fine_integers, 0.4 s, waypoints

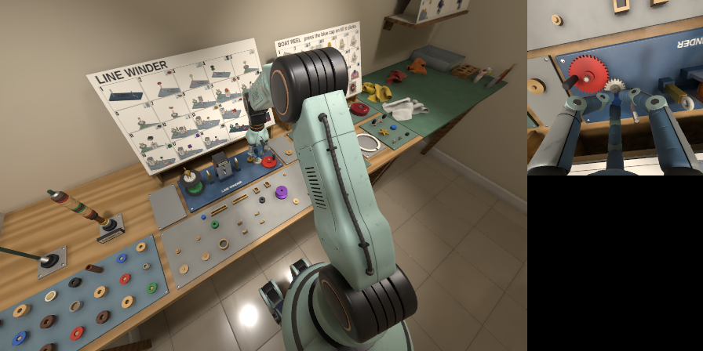R 534 -112 64, -1 1 -100, 64 77 0, 11, tips 0 -10 146, 13 7 146, -14 8 146. Base. Camera 37 170 669, 50 -32 -80, -53 -85 0
53436,-11177,6416,-10593,-29471,-75,1123,0,-1016,14604,1250,749,14638,-1401,795,14640,0,0,0

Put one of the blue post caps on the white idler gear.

53847,-11486,4915,-10430,-29594,-48,0,0,-271,14256,152,248,14039,-246,225,14089,-1,0,0
